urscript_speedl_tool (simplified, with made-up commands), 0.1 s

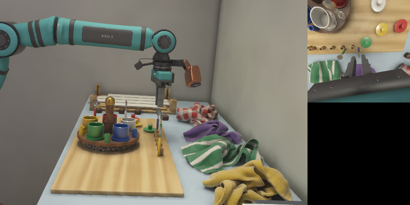R 40 294 1311, 0 100 0, -26 0 97, 17. Camera 428, 1 22 98, 100 -7 0

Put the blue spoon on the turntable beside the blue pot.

speedl(in_tool([-0.002, -0.001, 0.136, 0.00, 0.00, 0.00]), a=5)
rq_move(216)
